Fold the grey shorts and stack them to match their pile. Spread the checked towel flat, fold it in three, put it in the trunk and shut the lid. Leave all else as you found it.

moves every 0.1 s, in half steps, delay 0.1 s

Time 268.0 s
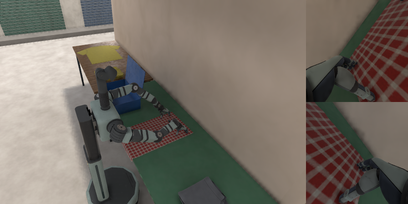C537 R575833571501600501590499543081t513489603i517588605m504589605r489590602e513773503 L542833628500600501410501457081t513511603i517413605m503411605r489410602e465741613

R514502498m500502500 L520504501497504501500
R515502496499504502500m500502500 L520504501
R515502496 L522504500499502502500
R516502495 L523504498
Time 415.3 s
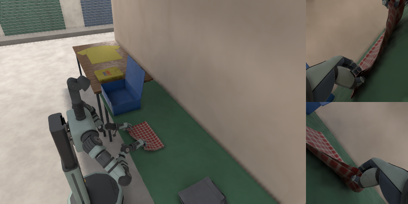C537 R488820522545582536563442551000t512537602i514549605m503549605r489546603e461788424 L455832578560579516424562480008t513468602i518448604m504447604r489449602e360803611

L496500498498498504500t500502502i500500501m500503501r500502500
Li500501501m500503501
L495502497500500504500t500497499i500503499m500502499r500503500
Lt501486495i500509497m500504498r500504500
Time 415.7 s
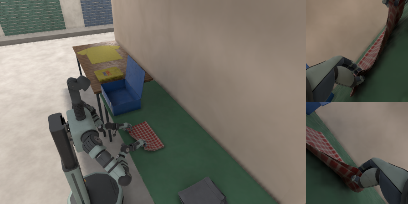C537 R488820522545582536563442551000t512537602i514549605m503549605r489546603e461788424 L455832578558580516423560479007t513469604i518450605m504450605r489451602e360803611

L496502500499498502500t501484494i499509497m500504498r500504500
L495500497498498504500t502480491i499512496m500506498
L495500497t503479489i499514494m500505498
Lm500505498
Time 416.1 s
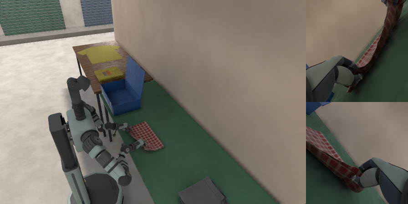C537 R488820522545582536563442551000t512537602i514549605m503549605r489546603e461788424 L454833578556582516421558478000t513463602i517451605m504453604r489454603e360803611

Lt503479489i499515494m500505498r500501500
hold
Lm500506498
Li501516494r500501500
Lt505479488i501517493
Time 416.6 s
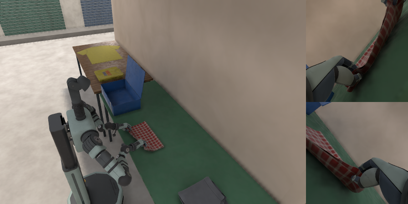C537 R488820522545582536563442551000t512537602i514549605m503549605r489546603e461788424 L454833578556582516421558478000t512463602i516451605m503453604r489455603e360803611

Lt504478488r500501500
Lm501506497r500501500
hold
hold
R498498499499500502500 L502492501499500502500
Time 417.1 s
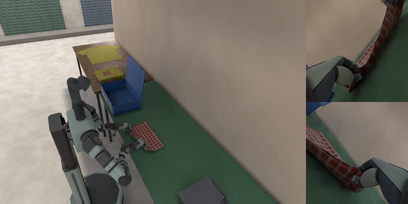C537 R488820522545582536563442551000t512537602i514549605m503549605r489546603e461788424 L454833578556582516421558478000t512462602i517452605m503454604r489457603e360803611

R500498500 L505484504
R502496501498500504500 L509474509500502504500
R502494501498498504500 L514468512500504504500
R502490501496498503500 L516462512498504504500
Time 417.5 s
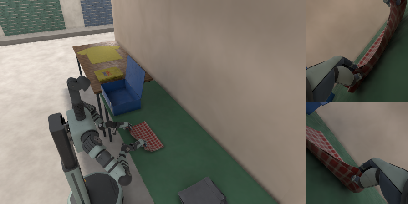C537 R488819522543583535564444553000t512537602i514549605m503549605r489546603e462786424 L456828579553583515420555479000t512462602i517452605m503454604r489457603e362800614

R502490501496498505500 L515460510497504505500
R501486503496498505500 L513456509499506506500e504460529
R502484501497498505500 L510456507499506506500
R499482502497498505500 L505456504497504505500
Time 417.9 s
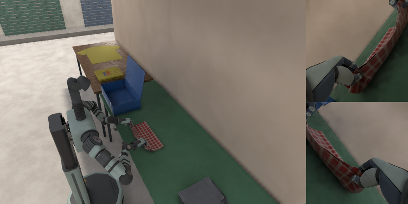C537 R489817523540586533565448555000t512537602i514549605m503549605r489546603e463781422 L460820581550586512417552481000t512462602i517452605m503454604r489457603e363792620

R499480502495498506500 L504456502496504507500
R500480500493498505500 L501462498497504510500
R498478499495498506500 L498468499498502508500
R497478501495498506500e519452503 L496474498498502508500e520446519
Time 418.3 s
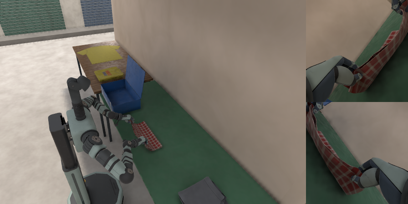C537 R489814523536588531566452558000t512537602i514549605m503549605r489546603e465776421 L460812582546588510414547482000t512462602i517452605m503454604r489457603e363783625

R497476501494498508500e525446512 L497476496497502510500e537444516
R498472499494498508500e527444522 L497474501497502510500e548444510
R498470499494500508500e530446530 L496474503497502510500
R498464499492500507500e533444541 L496470505498500513500
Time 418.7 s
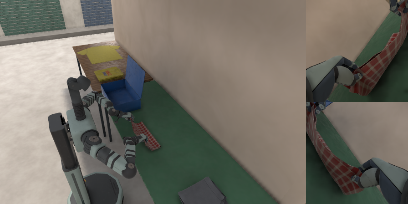C537 R489808523531591528568458560000t512537602i514549605m503549605r489546603e469765423 L460806581542590508411543483000t512462602i517452605m503454604r489457603e370771628

R498454499491498509500 L497462505497500514500
R502450496490500511500 L496458507498500517500
R501450498488500512500 L496456505498500517500e540434495
R496452498488500512500 L495454502498500517500e529428494
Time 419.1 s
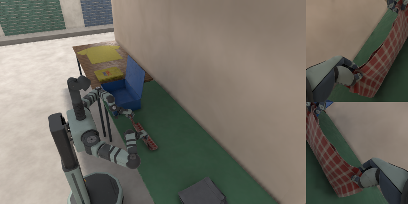C537 R489798523525594523570466563000t512537602i514549605m503549605r489546603e475753431 L460798582533594506407533483000t512462602i517452605m503453604r489457603e381760628

R492454498488500512500 L491454500497500516500e521430495
R488454496489500513500e499436524 L487456498497500516500e512432490
R485456495489502513500e493428519 L485456495497500516500e505436489
R485452495490502511500e488430514 L485454495497500514500e501438489
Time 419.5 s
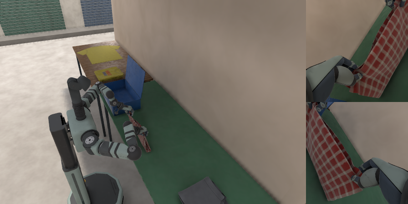C537 R487789523516598515572478566000t512537602i514549605m503549605r489546603e476741437 L458789582521598504404522483000t512462602i517452605m503453604r489457603e385746627

R483456494488500510500e488442512 L483458494497500514500e499442488
R483460494491500509500e483446507 L483460494498500513500e495444488
R482464496494500508500e481450502 L484462492500500509500e490450488
R483470494496500505500e482460500 L484468492499500506500e489460490
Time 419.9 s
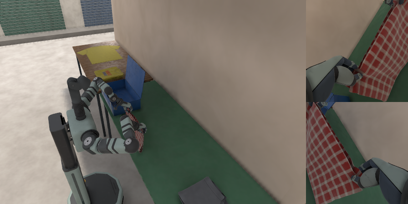C537 R483780522508599508574489567000t512537602i514549605m503549605r489546603e472724439 L454780581512599502402512482000t512462602i517452605m503453604r489457603e384730624

R486476493496500503500e485470499 L486476493499500506500e490470493
R489484495e491482500 L489486495e494482495
R495492497499500502500 L495492497
hold
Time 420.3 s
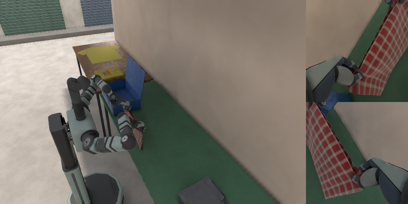C537 R481776521507600506574491567000t512537602i514549605m503549605r489546603e470720438 L452776580509600502402509482000t512462602i517452605m503453604r489457603e382725623

hold
L498500499
hold
hold
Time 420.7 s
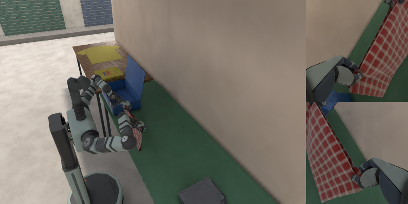C537 R481776521506600506574491567000t512537602i514549605m503549605r489546603e470720438 L452776580509600502402509482000t512462602i517452605m503453604r489457603e382725623

L498498499
R498492499e501492503 L498492499e502494501
R498480499e501480503 L498480499e502482501
R498464499e501468503 L498466499e502468501
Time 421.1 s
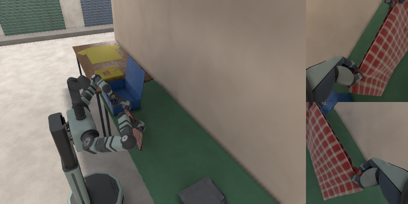C537 R481774521506600506574491567000t512537602i514549605m503549605r489546603e470718438 L452774580509600502402509482000t512462602i517452605m503453604r489457603e382723623

R498454499e500458500 L496454498e500458500
R498444499e497452501 L496444498e498452499
R498448499e499454502 L498446499e500454500
R496452498e502458501 L498452499e500456500
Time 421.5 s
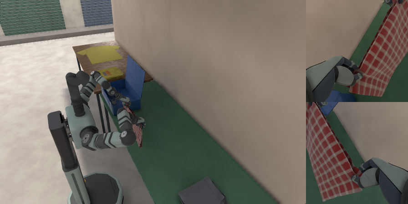C537 R481765521507600506574491567000t512537602i514549605m503549605r489546603e469710438 L452765580509600502402509482000t512462602i517452605m503453604r489457603e382716623

R498456499e502458501 L498456499e502458501
R498456499e502458501 L498454499e502458501
R498458499e501458503 L498456499e502458501
R496456498e502458501 L498456499e500458500
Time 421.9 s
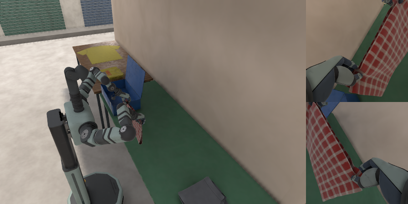C537 R481756521506600506574491567000t512537602i514549605m503549605r489546603e469701438 L452755580509600502402509482000t512462602i517452605m503453604r489457603e382707623

R496456498e502460501 L496458498e502460501
R498454499e502458501 L498456499e502458501
R498458499e502458501 L498456499e502458501
R498464499e504462502 L498464499e504462502
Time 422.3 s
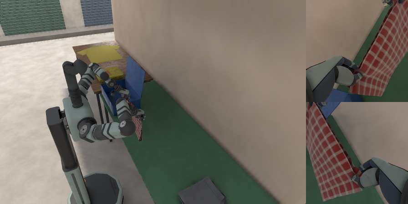C537 R481746521506600506574491567000t512537602i514549605m503549605r489546603e469692438 L452746580509600502402509482000t512462602i517452605m503453604r489457603e382697623

R496476498e505472503 L496476498e504474502
hold
hold
hold
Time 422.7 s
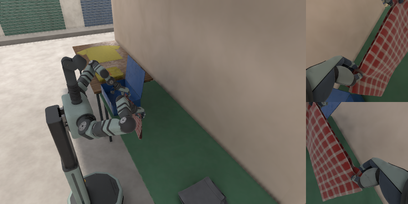C537 R481743521506600506574491567000t512537602i514549605m503549605r489546603e470686438 L452743580509600502402509482000t512462602i517452605m503453604r489457603e382692623

hold
hold
E503500
R498498499 E521500
E550500
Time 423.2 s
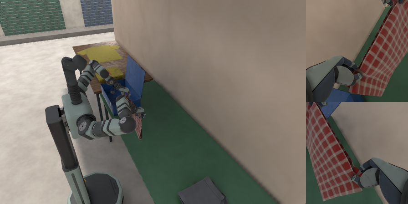C537 R481743521506600506574491567000t512537602i514549605m503549605r489546603e470686438 L452742580509600502402509482000t512462602i517452605m503453604r489457603e382692623

E584500
E615500
E637500
E646500
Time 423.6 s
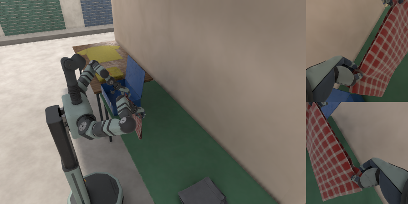C537 R481743521506600506574491567000t512537602i514549605m503549605r489546603e470686438 L452742580509600502402509482000t512462602i517452605m503453604r489457603e382692623

E642500
E625500
E596500
E560500
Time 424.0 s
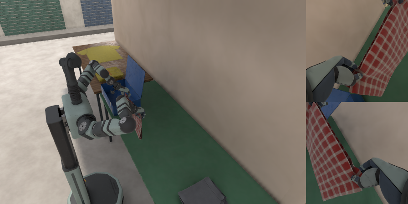C537 R481743521506600506574491567000t512537602i514549605m503549605r489546603e470686438 L452742580509600502402509482000t512462602i517452605m503453604r489457603e382692623

hold
hold
hold
hold
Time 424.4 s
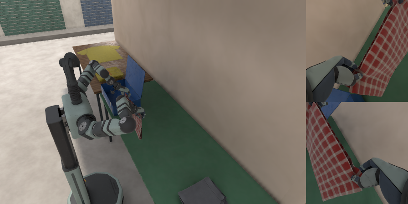C537 R481743521506600506574491567000t512537602i514549605m503549605r489546603e470686438 L452742580509600502402509482000t512462602i517452605m503453604r489457603e382692623

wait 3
B500503500
B500508500
B499515500
B499521500
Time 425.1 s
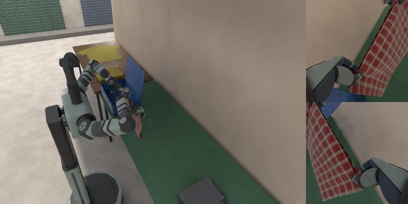C537 R481743523506600506574491567000t512537602i514549605m503549605r489546603e469686441 L451742582509600502402509482000t512462602i517452605m503453604r489457603e381692626

L494500506 B499528500
B499534500
B498539500
B498544500
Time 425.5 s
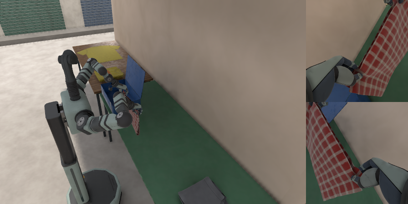C537 R474743535506600506574491567000t512537602i514549605m503549605r489546603e462686453 L444743595509600502402509482000t512462602i517452605m503453604r489457603e374692638

B498549500
B498554500
B498558500
B498561500
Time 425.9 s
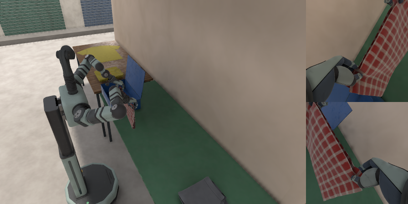C537 R463743555506600506574491567000t512537602i514549605m503549605r489546603e451686473 L434742614509600502402509482000t512462602i517452605m503453604r489457603e364692657

B497564501
B497566501
B497568500
B498569500
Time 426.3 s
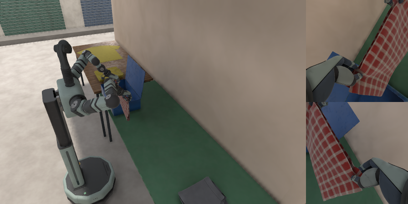C537 R451743577506600506574491567000t512537602i514549605m503549605r489546603e442686491 L422743636509600502402509482000t512462602i517452605m503453604r489457603e354692676

B497568500
B497568500
B497568500
B498567500
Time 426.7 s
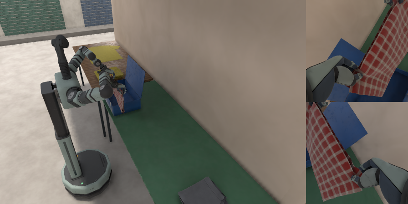C537 R435743606506600506574491567000t512537602i514549605m503549605r489546603e424686523 L406743665509600502402509482000t512462602i517452605m503453604r489457603e336692708

B498564500
B497562500
B497559500
B498555500
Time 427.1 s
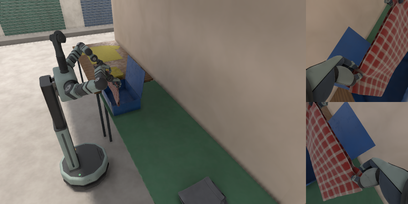C537 R423743630506600506574491567000t512537602i514549605m503549605r489546603e411686547 L393743689509600502402509482000t512462602i517452605m503453604r489457603e324692731

B498550500
B498546500
B498541500
B499536500
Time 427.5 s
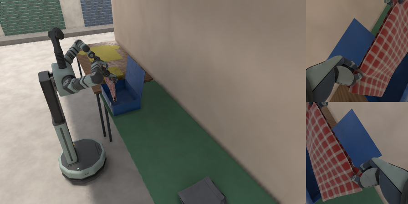C537 R414742645507600506574491567000t512537602i514549605m503549605r489546603e404686560 L385743704509600502402509482000t512462602i517452605m503453604r489457603e316692745

B499529500
B499523500
B499517500
R500500492 B500511500
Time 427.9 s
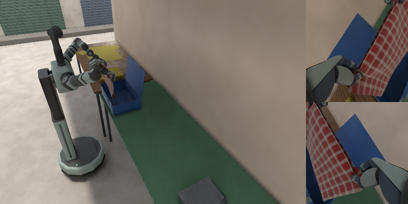C537 R408742656507600506574491567000t512537602i514549605m503549605r489546603e397686573 L379743715509600501402509482000t512462602i517452605m503453604r489457603e309692758

hold
hold
hold
hold
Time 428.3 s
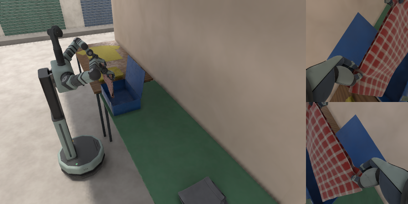C537 R408743657506600506574491567000t512537602i514549605m503549605r489546603e396686574 L379743716509600502402509482000t512462602i517452605m503453604r489457603e309692759

hold
hold
hold
E491500
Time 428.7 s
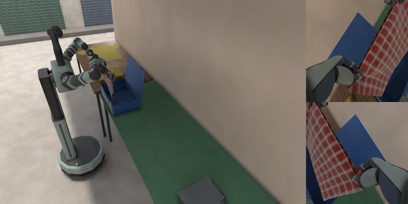C537 R408743657506600506574491567000t512537602i514549605m503549605r489546603e396686574 L378743716509600502402509482000t512462602i517452605m503453604r489457603e309692759

E469500
E436500
E403500
E375500
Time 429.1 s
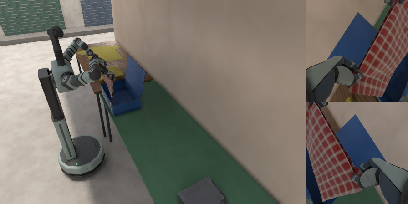C537 R408743657506600506574491567000t512537602i514549605m503549605r489546603e396686574 L378743716509600502402509482000t512462602i517452605m503453604r489457603e309692759

E358500
E353500
E363500
E385500
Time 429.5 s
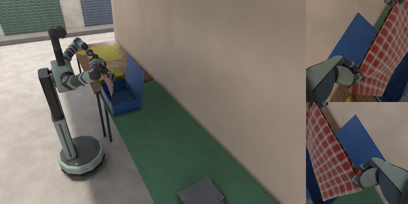C537 R408743657506600506574491567000t512537602i514549605m503549605r489546603e396686574 L378743716509600502402509482000t512462602i517452605m503453604r489457603e309692759

E418500
hold
hold
hold
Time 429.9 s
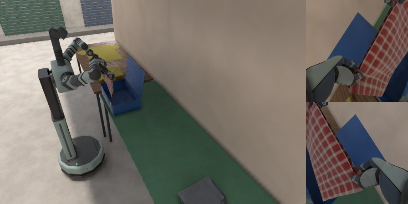C537 R408743657506600506574491567000t512537602i514549605m503549605r489546603e396686574 L378743716509600502402509482000t512462602i517452605m503453604r489457603e309692759

hold
hold
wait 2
R500508500 L496508498
R504518502500498500500e502504501 L497518496500498500500e505498498
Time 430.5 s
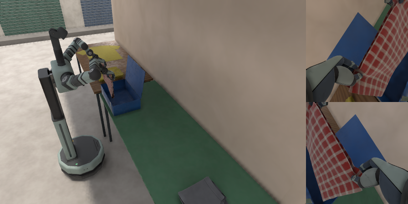C537 R408743657506600506574491567000t512537602i514549605m503549605r489546603e396686574 L378743716509600502402509482000t512462602i517452605m503453604r489457603e309692759

R508528502499494502500e503506499 L497528496499496502500e505494494
R511532501499494502500 L497532496499494502500e508490493
R510540503497494501500 L496540496499494502500e511492492
R508544502497494501500 L494544495501494503500e516492490
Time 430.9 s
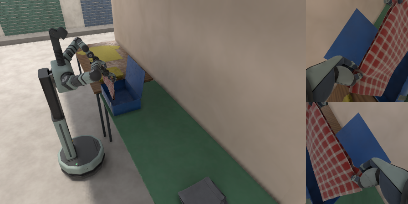C537 R410750658505600505571493570000t512537602i514549605m503549605r489545603e398689574 L378750715507600501403508478000t512462602i517452605m503453604r489457603e310690758

R502546501499494502500 L493546496501494503500e518494491
R499546497499496502500 L492546494e520496492
R497546496500496500500 L492546494499496502500e520498492
R496546498500496500500 L489546495499496502500
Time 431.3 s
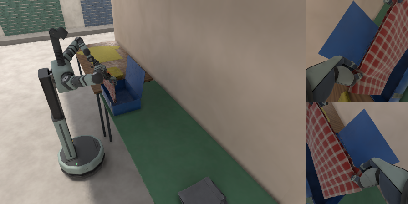C537 R411759658504600504569494572000t512537602i514549605m503549604r489545603e400693574 L377759714506600502403506476000t512462602i517452605m503453604r489457603e313689756

R496548498 L489546495
R498546499497498501500 L491546496499498502500
R496546498 L491548496
R493546496 L491546496
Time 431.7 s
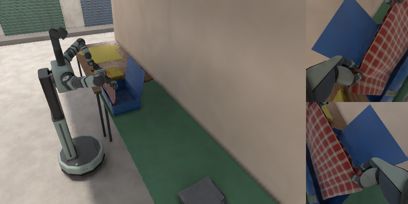C537 R411769657503600503567495574000t512537602i514549605m503549604r489545603e402699575 L376769714504600501404505473000t512462602i517452605m503453604r489457603e318692755

R489544495499500502500 L489542495
R489538495 L491538496499500502500
R491530496 L493530496
R493520496 L495522497
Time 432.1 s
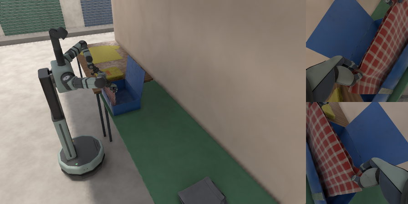C537 R409779657503600503568496574000t512537602i514549605m503549604r489545603e403705575 L375779713504600501404504473000t512462602i517452605m503453604r489457603e322698756

R495510497 L496512498
hold
hold
hold
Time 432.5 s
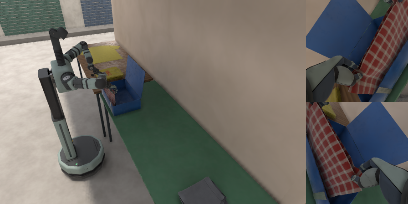C537 R409781656503600503568496574000t512537602i514549605m503549604r489545603e404706575 L374781713503600501404504473000t512462602i517452605m503453604r489457603e322700756

hold
hold
hold
hold
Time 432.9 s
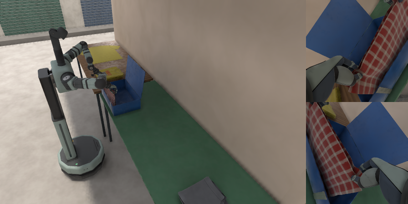C537 R409781656503600503568496574000t512537602i514549605m503549604r489545603e404706575 L374781713504600501404504473000t512462602i517452605m503453604r489457603e322700756

L496498498
hold
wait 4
R498506499 L498506499
R500514500497500501500 L500514500501500503500
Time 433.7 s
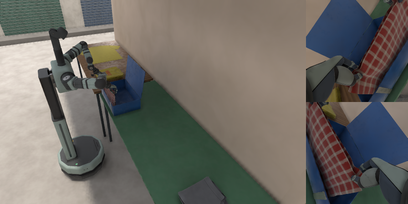C537 R409781656503600503568496574000t512537602i514549605m503549604r489545603e404706575 L374781713504600501404504473000t512462602i517452605m503453604r489457603e322700756

R504522502 L504522502
R507524504499500502500 L504526504
R511526505499502502500 L512526508499500502500e498530508
R514524507497504501500 L518522509498500504500e496528509
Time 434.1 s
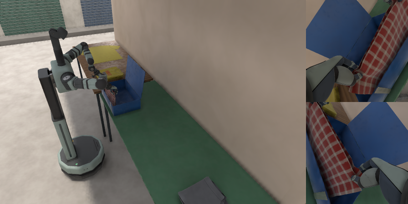C537 R410786657501600502568498574000t512537602i514549605m503549604r489545603e405709577 L376786713502600501404502473000t512462602i517452605m503453604r489457603e323704756

R520520510497504501500 L522520513
R522520511499504502500 L526520515
R522522511499504502500e505518513 L525522512499498502500
R520522510499504502500e507520517 L523522511
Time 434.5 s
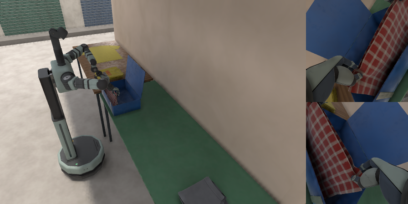C537 R415791659500600500570500571000t512537602i514549605m503549604r489545603e406712580 L381791716500600500404500473000t512462602i517452605m503453604r489457603e323708757

R520522510499504502500e505518516 L523524512499500502500
R520524510499504502500 L523524512499500502500
R520524510497504501500 L522524511
R520524510 L522524511501500503500
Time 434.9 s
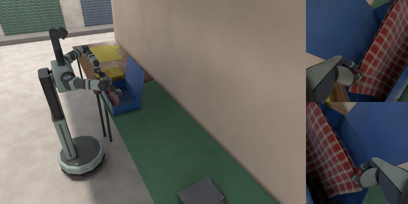C537 R419795661499600499572501570000t512537602i514549605m503549604r489545603e407714583 L386795718498600499404498473000t512462602i517452605m503453604r489457603e324711757

R520524510500504500500 L522524511
R518524509499504502500 L522524511
R518524509499504502500 L522524511499498502500
R520524510499504502500 L521524512
